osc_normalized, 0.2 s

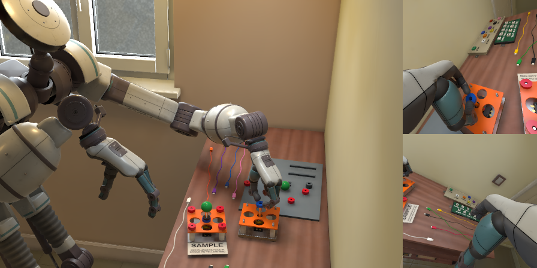R 618 -331 319, 0 0 -100, 100 0 0, 119, tips 21 -14 152, 30 130 154, 6 130 155. L 832 109 95, -4 -7 -100, -87 50 0, 9, tips 24 -35 134, 26 -75 136, 9 -55 84. Base. Camera 1216 -1279 1059, -35 82 -45, 92 40 1

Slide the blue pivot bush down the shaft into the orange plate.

[0.000, 0.000, 0.000, 0.000, 0.000, 0.000, -1.00, 0.000, 0.000, 0.000, 0.000, 0.000, 0.000, 0.000, 0.000, 0.000, 0.001, -0.001, -0.014, 0.000, 0.000, 0.000, 0.90, 0.000, 0.000, 0.000, 0.000, 0.000, 0.000, 0.000, 0.000, 0.000, 0.000, 0.000, 0.000]
